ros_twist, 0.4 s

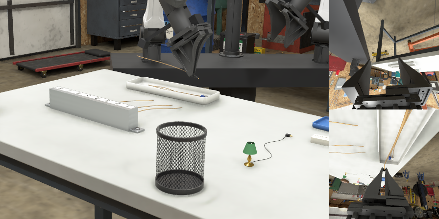R 528 -252 75, 40 41 -82, -74 67 -2, 8. L 270 68 109, 4 -62 -78, 97 21 -13, 75. Camera 1857 -494 389, -95 13 -30, 13 99 3

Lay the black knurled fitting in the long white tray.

right_twist: {linear: {x: -0.018, y: 0.049, z: -0.005}, angular: {x: 0.01, y: 0.01, z: 0.01}}
right_gripper: {position: 0.003}
left_twist: {linear: {x: 0.000, y: 0.000, z: 0.000}, angular: {x: 0.00, y: 0.00, z: 0.00}}
left_gripper: {position: 0.075}
